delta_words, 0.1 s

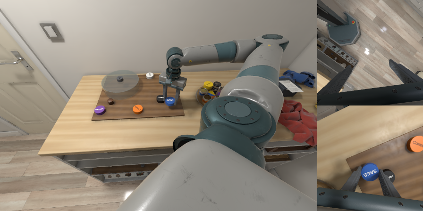R 69 510 486, 0 100 0, -89 0 46, 56. L -520 301 -198, 0 100 0, -64 0 -77, 128. Base. Head -51 49. Camera 573, 0 75 66, 100 0 0

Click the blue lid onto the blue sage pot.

R right 68 up 18 away 32 cw 1 close 10 L right 0 tipaway 0 B500500500
